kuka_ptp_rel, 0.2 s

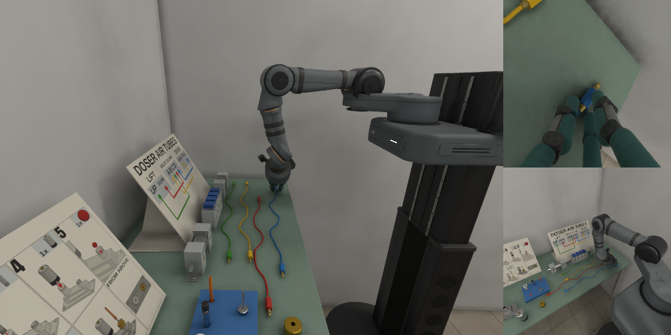R joints 29 -39 81 113 100 -48 122, 449 -230 23, -4 -67 -74, -2 -74 67, 20. Torso joints 966. Base. Camera 540 780 477, 2 -94 -34, -100 -2 1

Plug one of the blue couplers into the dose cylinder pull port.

PTP_REL {A1 -0.11, A2 0.42, A3 1.21, A4 -1.36, A5 -0.10, A6 0.00, A7 -0.29}
